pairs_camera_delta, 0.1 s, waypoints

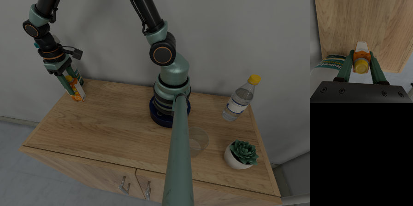R -328 -62 567, 0 65 76, -12 76 -64, 36. Camera 503, 0 -65 -76

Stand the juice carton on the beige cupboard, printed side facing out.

position x=-24 y=+53 z=-40 rotation rx=-0.1 ry=-31.6 rz=-37.3 grip=-1
